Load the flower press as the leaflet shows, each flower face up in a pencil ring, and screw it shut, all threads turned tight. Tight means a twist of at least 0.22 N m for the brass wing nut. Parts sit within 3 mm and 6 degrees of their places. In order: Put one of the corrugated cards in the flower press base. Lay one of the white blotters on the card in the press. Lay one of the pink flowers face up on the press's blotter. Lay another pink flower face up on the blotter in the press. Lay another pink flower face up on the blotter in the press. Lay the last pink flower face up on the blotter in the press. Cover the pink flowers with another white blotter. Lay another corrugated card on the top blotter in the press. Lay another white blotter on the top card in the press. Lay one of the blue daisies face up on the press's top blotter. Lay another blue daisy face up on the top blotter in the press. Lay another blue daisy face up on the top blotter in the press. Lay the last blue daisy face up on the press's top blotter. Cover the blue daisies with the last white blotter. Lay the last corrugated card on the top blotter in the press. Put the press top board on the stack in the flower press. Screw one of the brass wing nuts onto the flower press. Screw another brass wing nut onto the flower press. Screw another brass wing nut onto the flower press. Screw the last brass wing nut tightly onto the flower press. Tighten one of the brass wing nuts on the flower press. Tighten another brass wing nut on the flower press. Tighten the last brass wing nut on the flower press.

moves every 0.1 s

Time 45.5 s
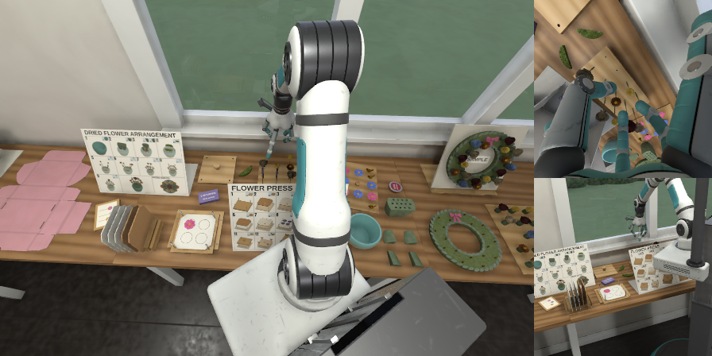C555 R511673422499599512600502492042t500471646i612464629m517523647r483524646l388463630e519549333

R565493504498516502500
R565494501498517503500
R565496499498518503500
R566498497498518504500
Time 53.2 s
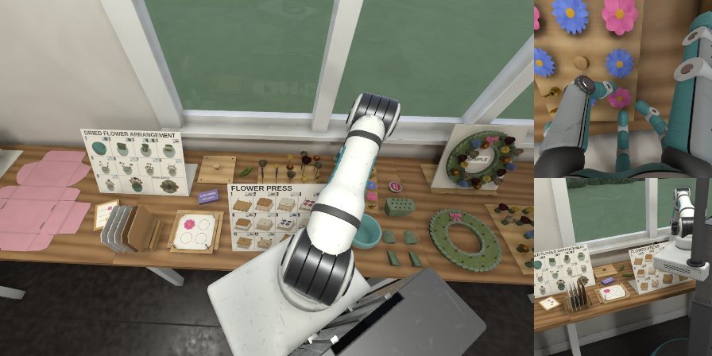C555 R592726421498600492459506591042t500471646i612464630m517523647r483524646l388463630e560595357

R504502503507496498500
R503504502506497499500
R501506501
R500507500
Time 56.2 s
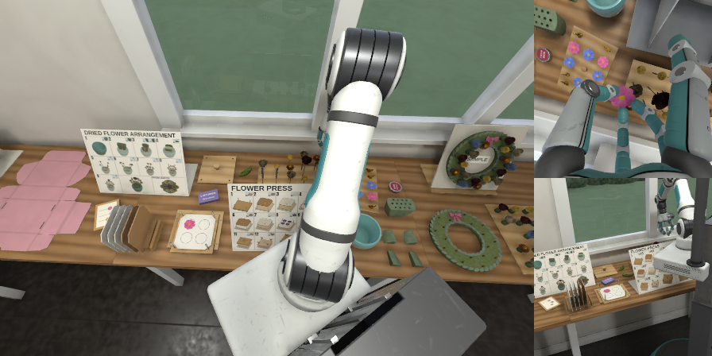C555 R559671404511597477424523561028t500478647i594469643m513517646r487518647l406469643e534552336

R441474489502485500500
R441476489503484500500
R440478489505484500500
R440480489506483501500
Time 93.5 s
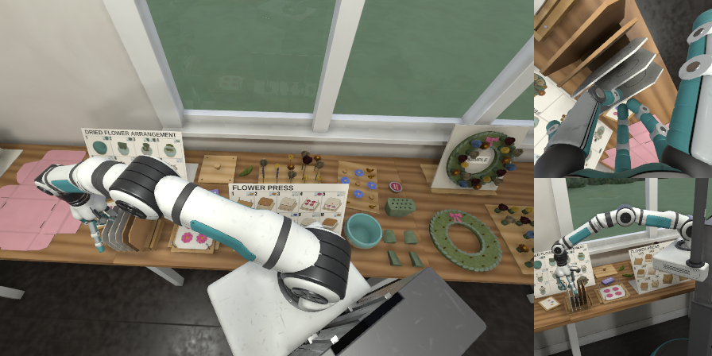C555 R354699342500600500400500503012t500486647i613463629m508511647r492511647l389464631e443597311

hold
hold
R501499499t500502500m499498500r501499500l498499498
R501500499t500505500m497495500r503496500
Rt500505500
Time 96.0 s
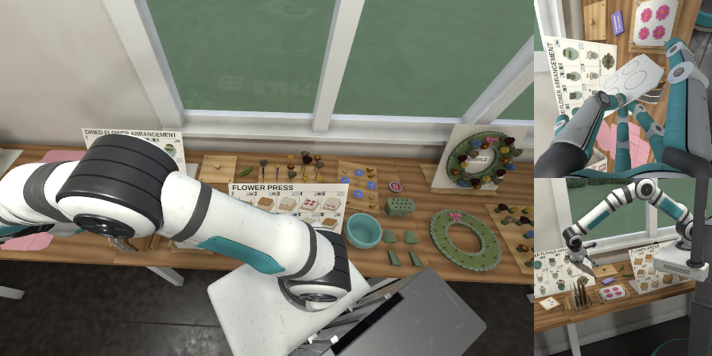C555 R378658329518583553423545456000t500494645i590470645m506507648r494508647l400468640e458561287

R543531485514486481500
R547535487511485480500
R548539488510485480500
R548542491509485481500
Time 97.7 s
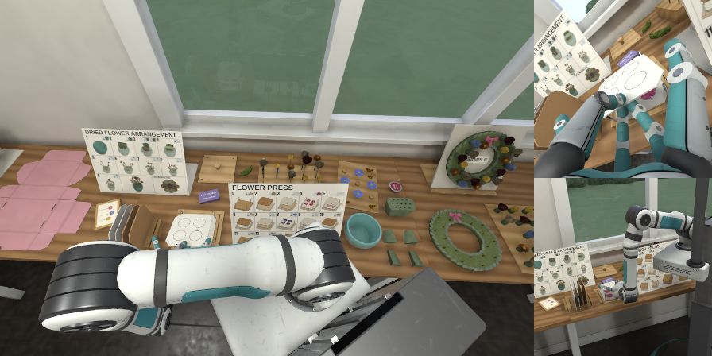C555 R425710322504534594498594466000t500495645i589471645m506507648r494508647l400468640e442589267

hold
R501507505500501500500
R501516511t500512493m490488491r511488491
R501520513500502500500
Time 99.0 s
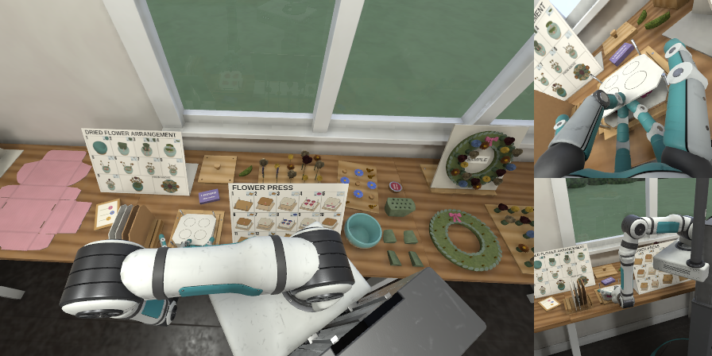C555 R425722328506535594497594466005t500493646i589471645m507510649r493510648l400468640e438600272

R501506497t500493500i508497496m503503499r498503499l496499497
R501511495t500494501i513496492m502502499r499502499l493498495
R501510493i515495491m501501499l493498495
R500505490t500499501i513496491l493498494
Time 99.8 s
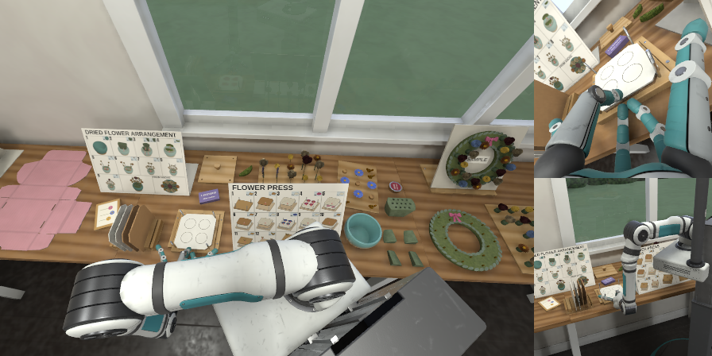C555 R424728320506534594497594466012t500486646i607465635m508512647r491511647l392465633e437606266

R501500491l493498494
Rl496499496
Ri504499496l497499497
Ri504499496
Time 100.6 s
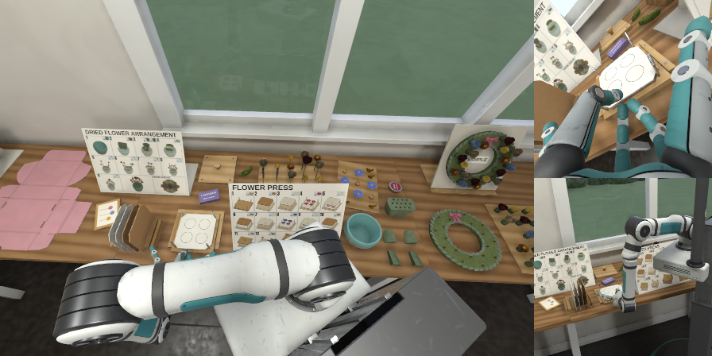C555 R423722317510537592493593463012t500486646i609464633m508512647r492511647l387463629e439600264

R477476505488517511500i504499496
R474478508486519514500
R475479508485519514500
R478480508485519514500
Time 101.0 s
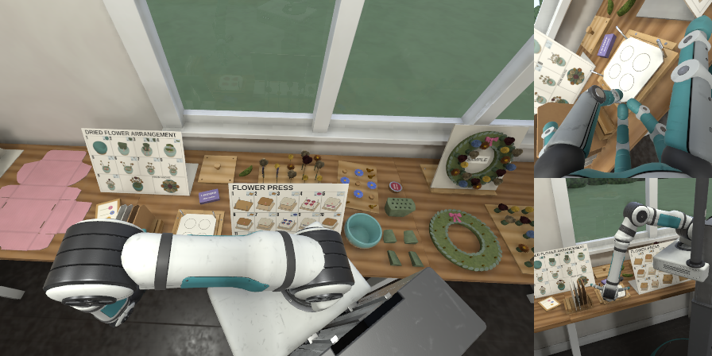C555 R412713320524559577463579451012t500486646i609465632m508512647r491511647l387463629e442586274

R480481509485518515500
R484483510485518515500
R486484511484518515500
R487484512484518514500
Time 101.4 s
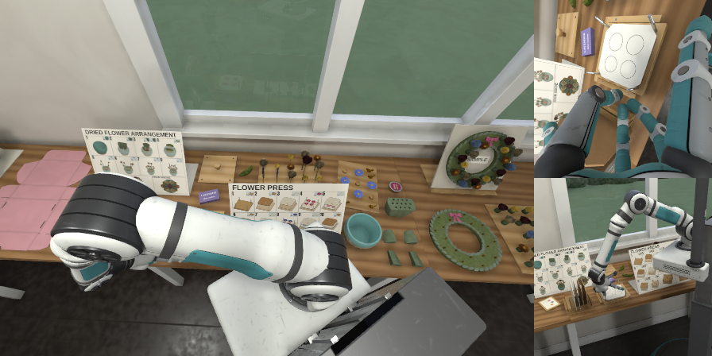C555 R405707324527580554434556450012t500486646i609465632m508512647r491511647l387463629e447575285

R488483514485519514500
R487481517486520514500
R484477520486520514500
R480473523486520514500
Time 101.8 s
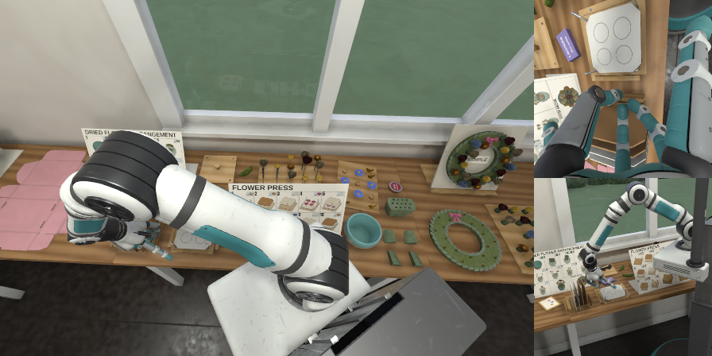C555 R397699331521594528412530464012t500486646i609465632m508512647r491511647l387463629e454567296

R477472524487520514500
R473475523488521514500
R470481521489521513500
R470491516490520512500
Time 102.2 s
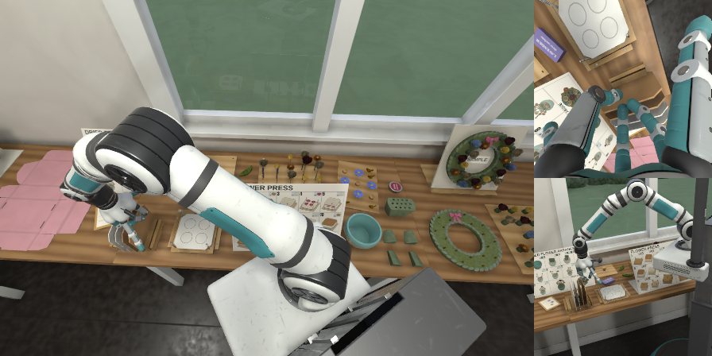C555 R386690339508599509401509487012t500486646i609465632m508512647r491511647l387463629e457566306

R475500511492517510500
R486502506495510505500
R497500502498504502500
hold
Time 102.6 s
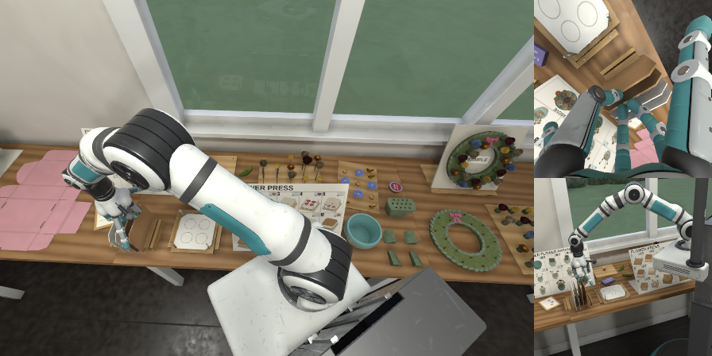C555 R379691342500600500400500504012t500486646i609465632m508512647r491511647l387463629e456569310

R502499499
hold
hold
hold
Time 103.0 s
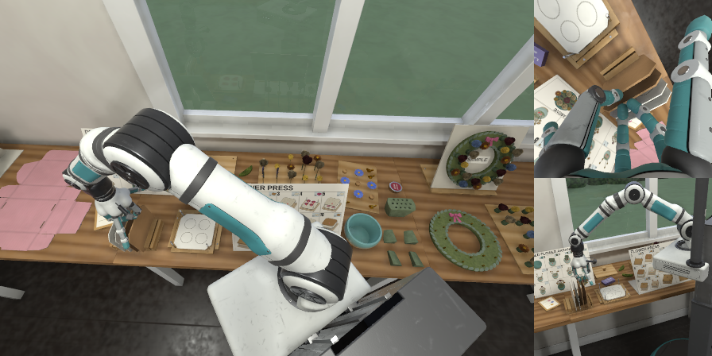C555 R378691342500600500400500504012t500486646i609465632m508512647r491511647l387463629e456569310

R503507499500499500500
R503516499
R502519499
R501516500
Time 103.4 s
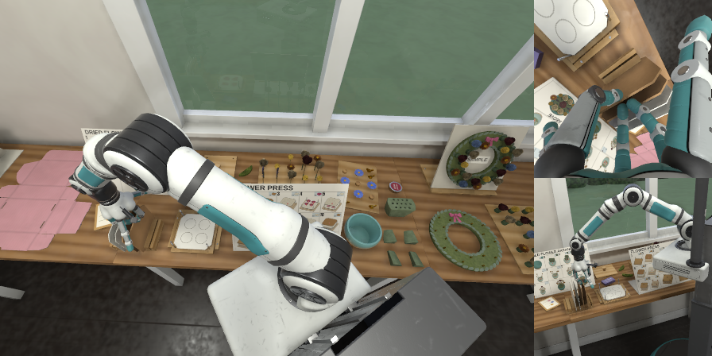C555 R379697341500600500400500503012t500486646i609465632m508512647r491511647l387463629e455572310

R502509500
hold
hold
hold
R501499499t500501500m499498500r502498500
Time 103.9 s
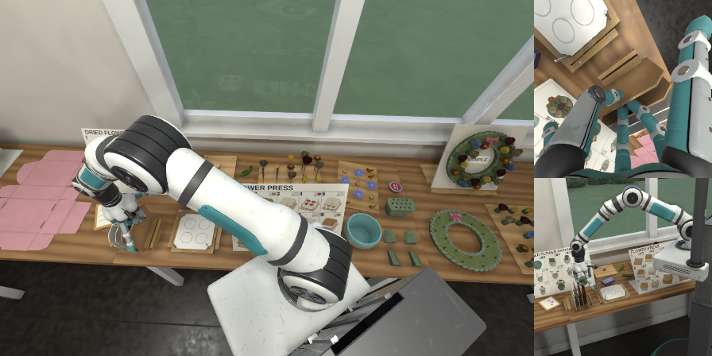C555 R379699342500600500400500503012t500486646i609465632m508512647r492511647l387463629e454574311

R501500499t500505500m497495500r504496500
Rr504495499
Rt500505500m496495499r504495500
Rt500502500m495494501r505494501
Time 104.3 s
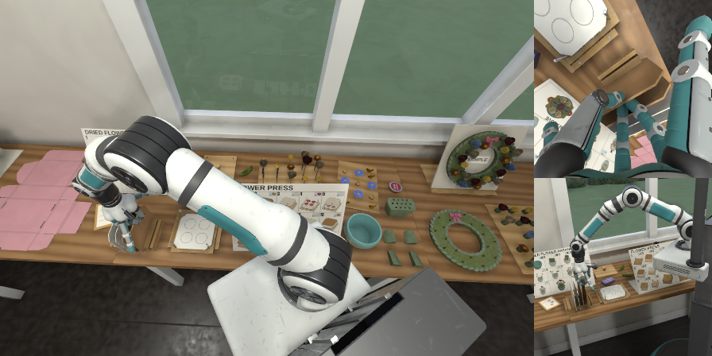C555 R379699341500600500400500503004t500490647i609465632m507508648r494508648l387463629e454574311

R501496500t500505497i503499497m496495496r504495496l502501502
R501485500t500510493i499500500m493491492r507492492l506502505
R502473499501500500500t500515490i496501503m491489488r509489488
R505465494504500499500t500513491i495502504m491490490r509490490l506502505
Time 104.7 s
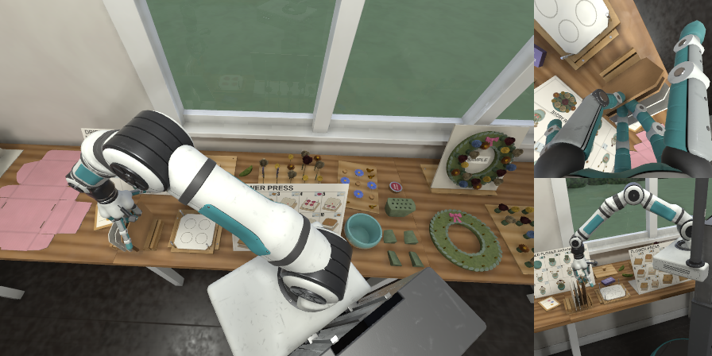C555 R379694341500600500400500503002t500492646i606466636m506507647r494507647l391465633e456570310

R508463487506499497500t500513492i496501503m491489491r509489491l506502505
R510470479508491494500l506502505
R511480473508483491500t500512493i499500500l506502504
R511487475506479489500l506502504
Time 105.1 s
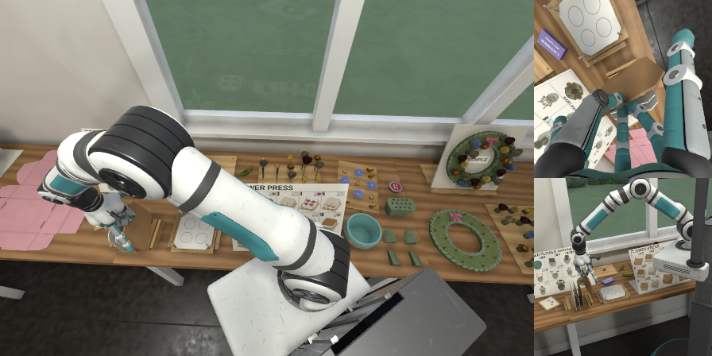C555 R382681334507599512401508490001t500492645i599468641m506507647r494507647l398467638e459562301

R511490479504478487500l506502504
R513494482503478486500i503499498l507502504
R515496483503478485500l507502504
R519499484505479484500
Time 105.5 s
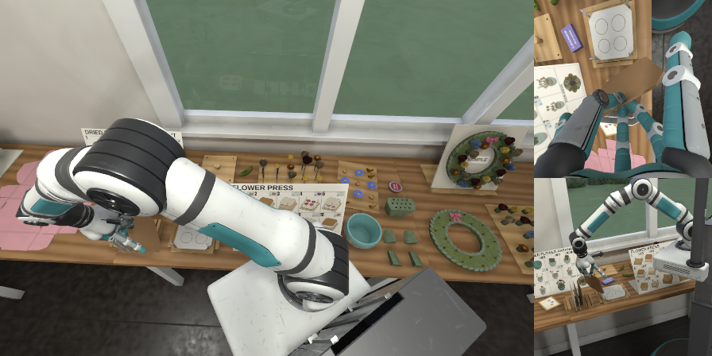C555 R388678326521595522413529460001t500492646i597468642m506507647r494507647l406469643e458562295

R521502484507481483500t500513492l505502502
R524507485511483483500
R526510486514484485500
R528514487517485488500
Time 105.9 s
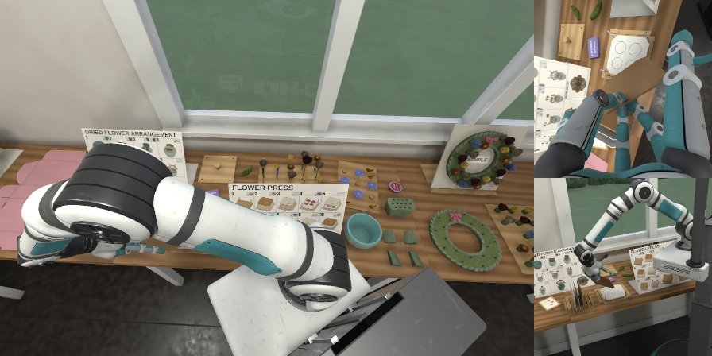C555 R399682320535581546439558445001t500492645i598468641m506507647r494507647l411471645e455564287

R528516489520486490500
R526519490520485491500
R525520491518483491500
R526521494516482490500
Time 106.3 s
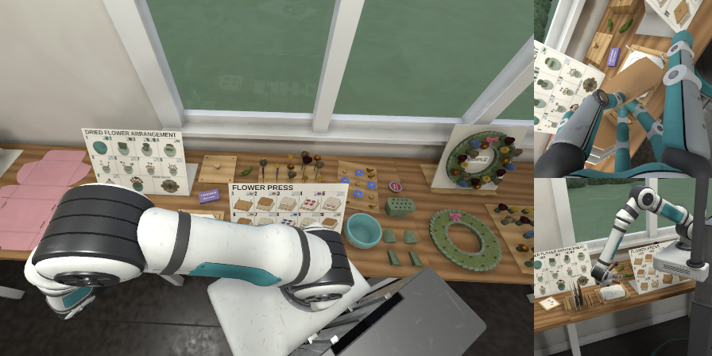C555 R410690317530559575462579453001t500492645i598468641m506507647r494507647l411471645e451569277

R526521497515481489500
R526520501513481487500
R526520505512481487500
R525523509510481490500
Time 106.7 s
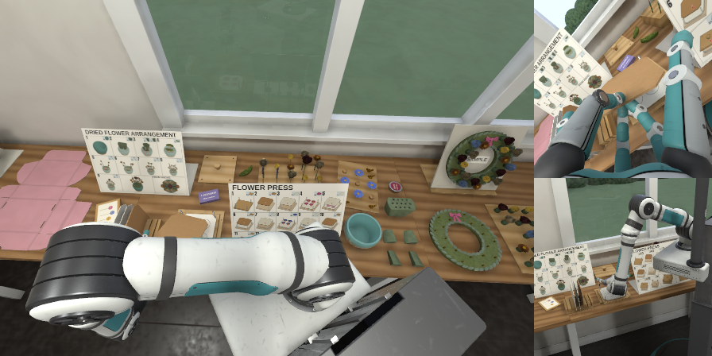C555 R420698318515539591490592462001t500492645i598468641m506507647r494507647l411471645e447577269

R522526511507482494500
R514527509503489497500
R506525506
R502515503
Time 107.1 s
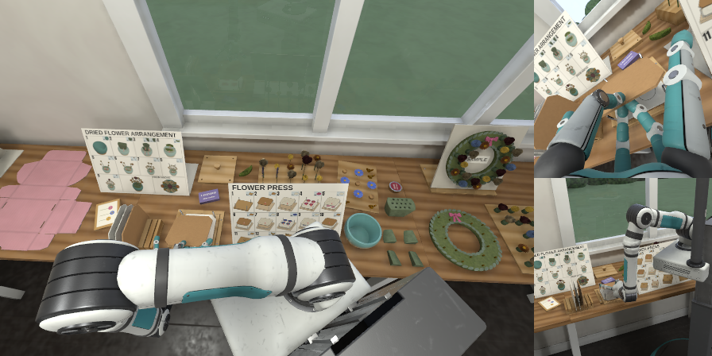C555 R425709322505534594499594466001t500492645i598468641m506507647r494507647l411471645e442587267

R501504501500500501500m490489492r509489493
hold
hold
hold
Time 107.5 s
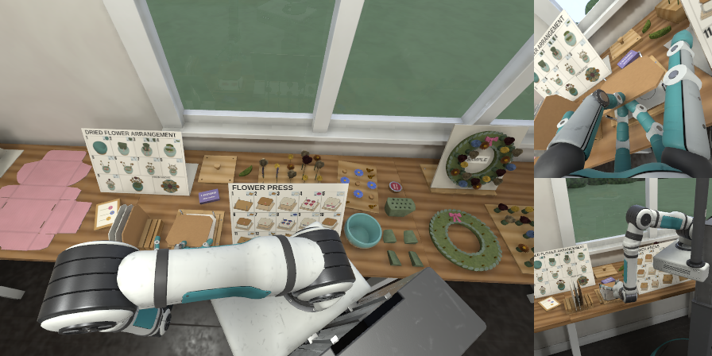C555 R425710322504534594498594466001t500493646i598468641m506507647r494507648l411471645e442588267

hold
hold
R501505507
R502512513500499500500
R502515514
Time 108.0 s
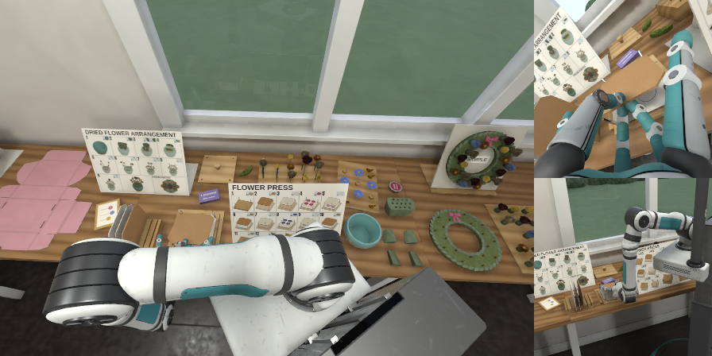C555 R425713325504534594499594466001t500493646i598468641m506507647r494507648l411471645e441591269

R501515512
R501514509
R502512506t500510494i501500499m493491494r507492494
R502507502t500504498i501500500m497497498r502497498
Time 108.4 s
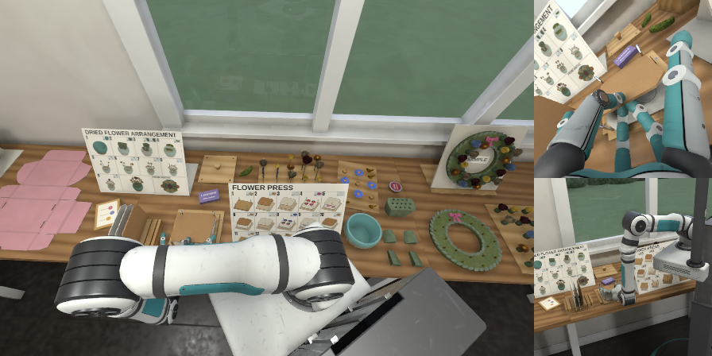C555 R425719329504534594499594466002t500492646i597468642m506508648r494507648l411471645e439596272

R501503500t500499500m500501500r500501500
R501500500
Rm500500499r500500499
Rt500499499i499500501m500500499r500500499
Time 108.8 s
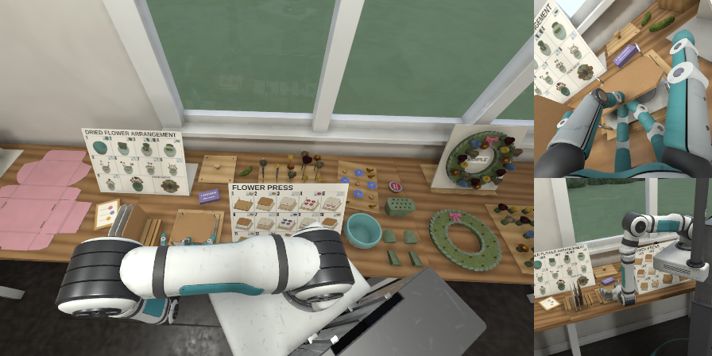C555 R425720329503534594499594466005t500491646i598468641m507509648r493509648l411471645e438597272

R501500500t500497499i500500501m502502499r498502499l498499499
R501507498t500496500i501500500m502503500r498503500
R501514495i502499499m502503500l497499499
R501514492t500499501i505498497m501502500l493498497
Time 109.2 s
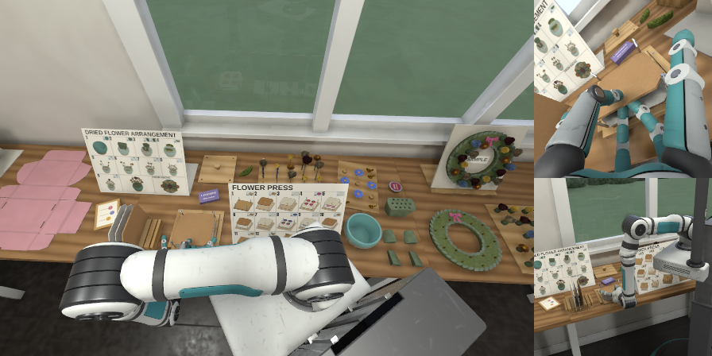C555 R425724327503534594499594466012t500487646i599468640m509512647r491511648l408470644e438601271

R501509490i507498495r500501499l488496493
R501506489m499500500r500500499l487496492
R500504488t500499500i507498494l487496491
R500503485i506498495l491497493
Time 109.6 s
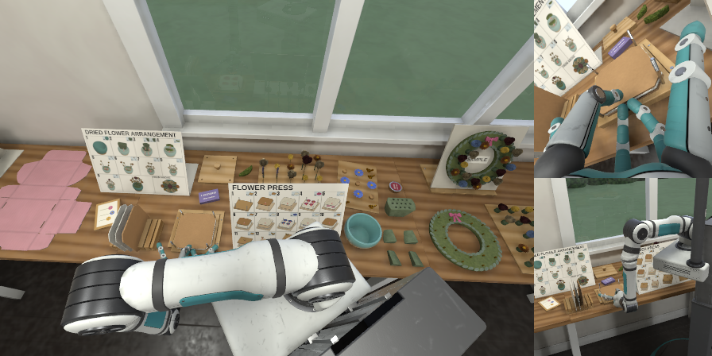C555 R425727322503534594499594466012t500487646i606466636m509512647r491512647l393465634e437604267

R500503484i506498494l494498495
R500501490i507498494m500499499l497499497
R501500497i504499496l496499496
Ri504499496l497499497
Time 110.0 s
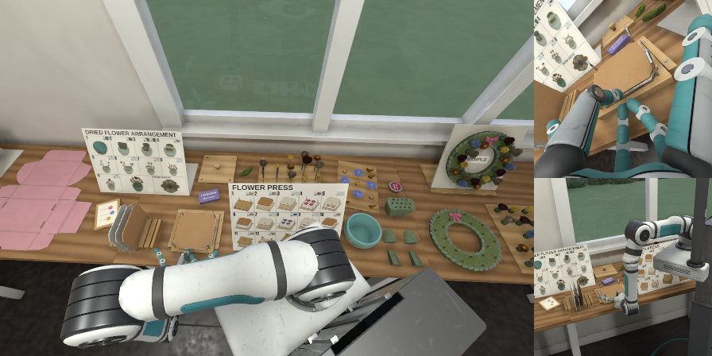C555 R425727319503534594499594466012t500486646i611464631m508511646r491512647l390464632e438605263

Rl496499496
R501497500i502499498
R499487497498502500500
R496478493496505500500
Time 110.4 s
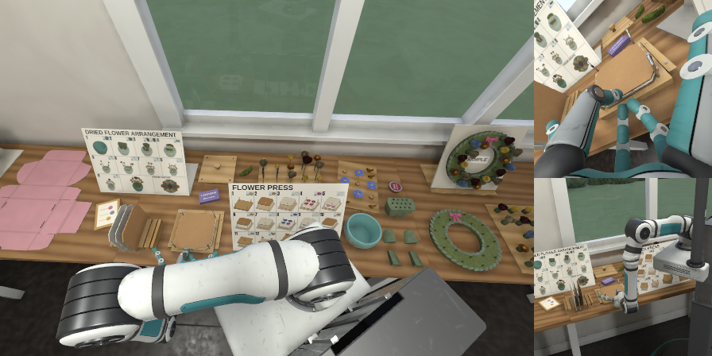C555 R424724318505536593498593464012t500486646i613463629m509511646r491512647l389464631e439603263

R486483494490511503500
R475492496485517506500
R467496499484520509500
R467495501486521511500
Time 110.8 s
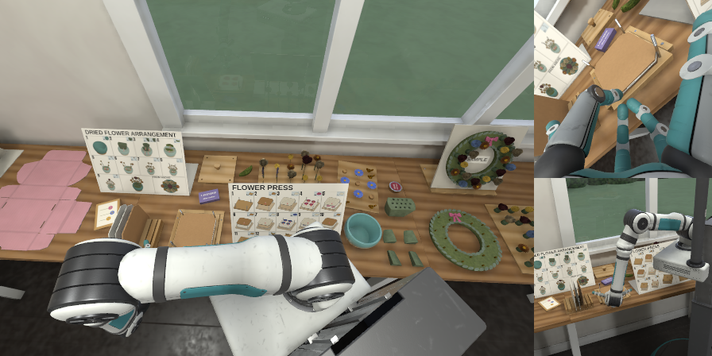C555 R413721316522555580478583449012t500486646i613463629m509511646r491512647l389464631e440593270

R474492504487522511500
R482490506487522509500
R487488507487523508500
R489486507486523507500
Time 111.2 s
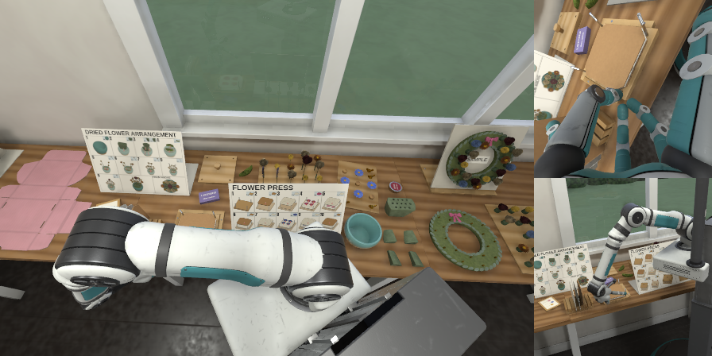C555 R406718317536570561453570447012t500486646i613463629m509511646r491512647l389464631e441589280

R489481508485522508500
R488477510484521508500
R485471513483519509500
R482466516483518511500
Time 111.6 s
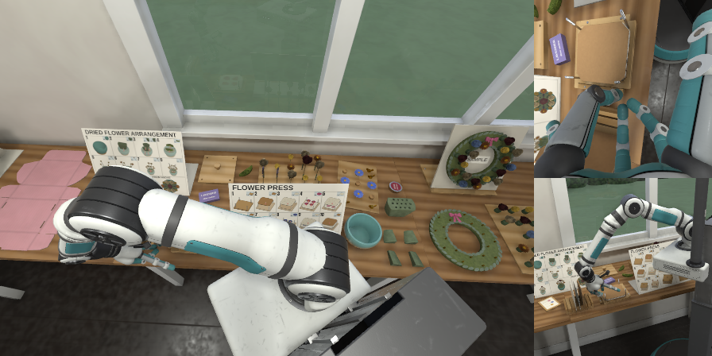C555 R399707321540588526426548452012t500486646i613463629m509511646r491512647l389464631e445581293

R477460521485517513500
R472457526487517515500
R465462530492517516500
R458471532497517516500
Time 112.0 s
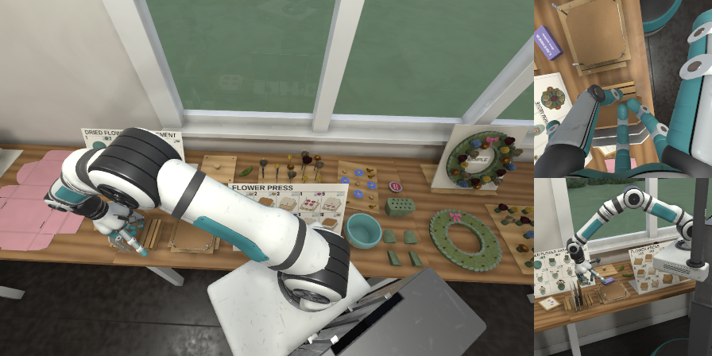C555 R384691332522597503408522468012t500486646i613463629m509511646r491512647l389464631e451573304

R452485528500519515500
R450496522502522514500
R456504516501521512500
R465505510500517510500
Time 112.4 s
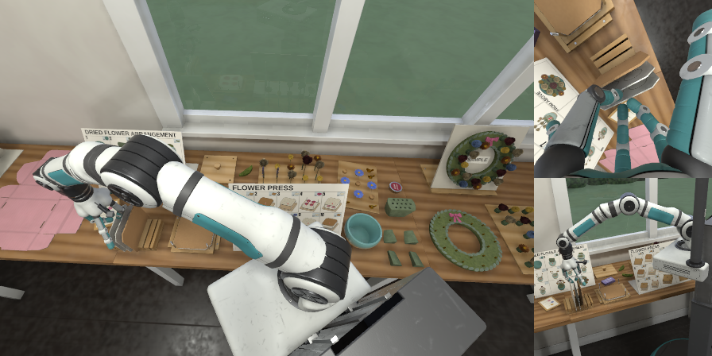C555 R365690341506600500400506495012t500486646i613463629m509511646r491512647l389464631e448582309

R481504505500510507500
R495501501
hold
hold
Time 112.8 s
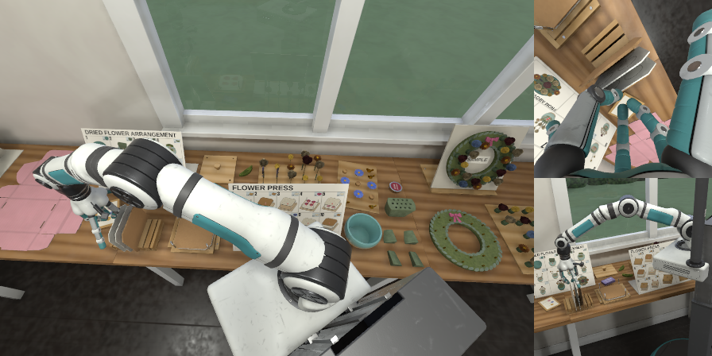C555 R360691342500600500400500503012t500486646i613463629m509511646r491512647l389464631e447585310

hold
hold
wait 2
R502507499
R502515499
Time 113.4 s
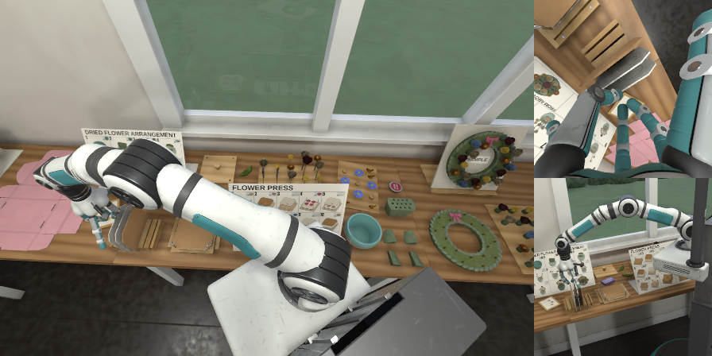C555 R360692342500600500400500503012t500486646i613463629m509511646r491512647l389464631e447586310

R502519499
R502516500
R502509500
hold
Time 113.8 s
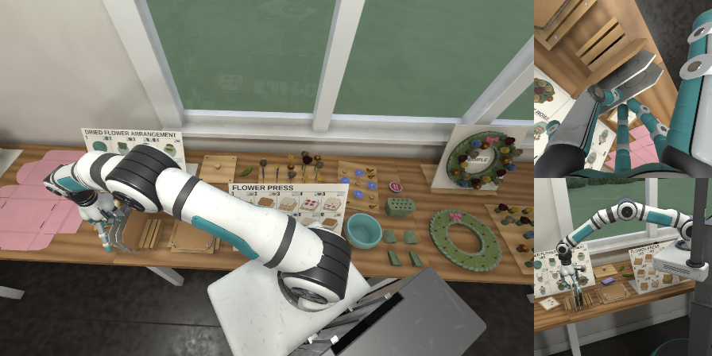C555 R360699342500600500400500503012t500486646i613463629m509511646r491512647l389464631e446589311

hold
hold
R502499499t500501500m499499500r502498499l498499498
R502500499t500504500m497497500r504496499
Rr503496500
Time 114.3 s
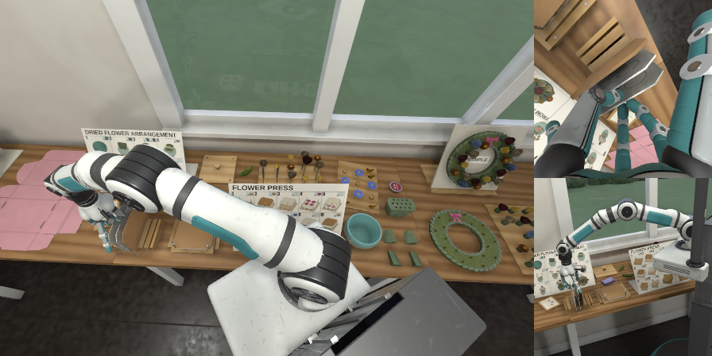C555 R360699342500600500400500503008t500488646i613463629m507510647r493510647l389464631e446589311

R501499500t500504500m497496500r503496500
Rt500504500m496496500r503496500
R502496500t500504501m495495502r505494502
R502484500t500500499m495495501
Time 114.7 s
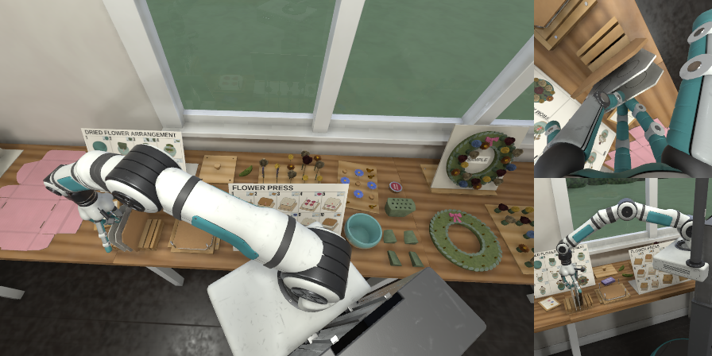C555 R360698342500600500400500503003t500491648i613463629m507508650r493507651l388464630e446589311

R501470498t500505496i498501502m495495494r505495494l501500500
R499458493500499500500t500511492i494502505m492491489r508491488l503501503
R496453486499497499500t500515491m491490488r510490487l506502505
R492450474500493498500t500512492i494502505r509490489l506502505
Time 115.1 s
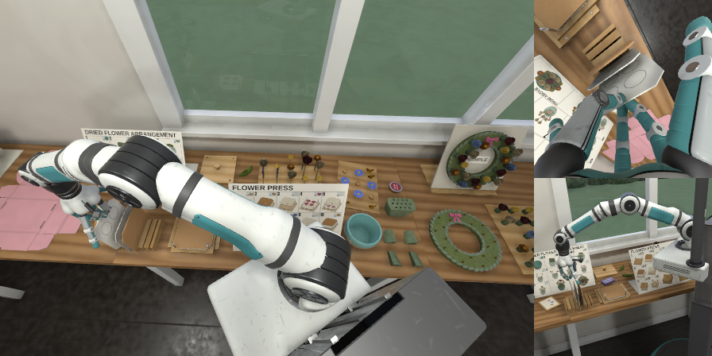C555 R359683339500600500400500501000t500493645i609465633m506507647r494507647l392465634e448581308

R491450463502489498500t500511494i494502505m490488491r510488491l506502505
R494452458506485496500i494502505l506502505
R499456460511482494500i494502504
R505466466515480493500i494502504r510487490
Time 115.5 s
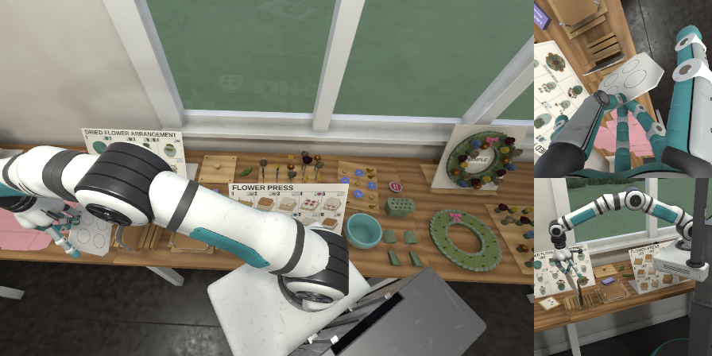C555 R356661321506599512403509477000t500494645i601467639m506507647r494507648l400467640e450574297

R510476473518480493500i493502504
R515484481519481492500i493502504
R518490487519482490500i493502504m490487490
R522497492519483489500i493502504
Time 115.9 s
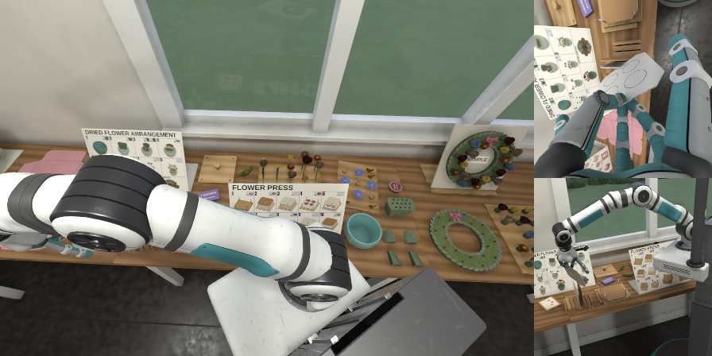C555 R362655315511590542416531456000t500494645i593470643m506507647r494507648l400467640e453567286

R526503495520484488500
R531509498520484486500
R535515500519485484500
R541522504518487483500
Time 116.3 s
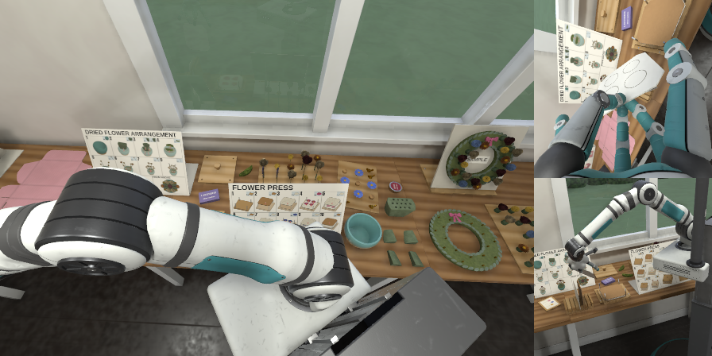C555 R374659315515574565434557451000t500494645i589471645m506507647r494507648l400467640e455564279

R547529506517488482500
R551535507516489482500
R553538508515491482500
R552541507513491483500
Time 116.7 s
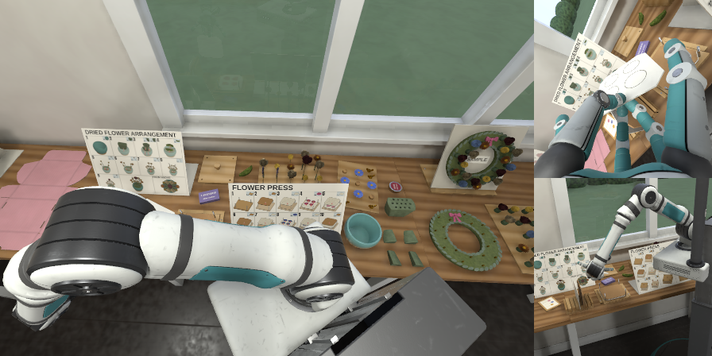C555 R397675319519549585464584460000t500494645i589471645m506507647r494507648l400467640e453567274

R551543506510490485500
R550544504508488486500m489487490r510488491
R548545502506487487500
R542545500504487489500
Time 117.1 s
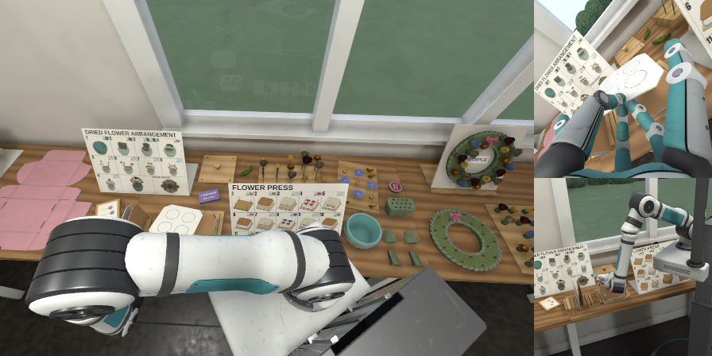C555 R418694321511535593489593466000t500494645i589471645m506507647r494507648l400467640e448576270

R534543499502488491500
R521536502500492495500
R509528504
R502516503
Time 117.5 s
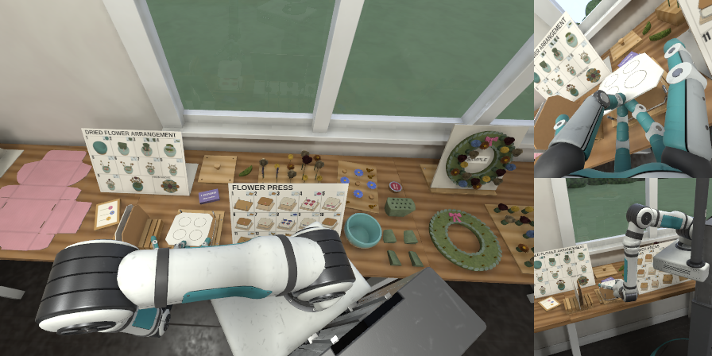C555 R425709322504534594499594466000t500494645i589471645m506507647r494507648l400467640e443587267

R500505501
hold
hold
Rm488487489
hold
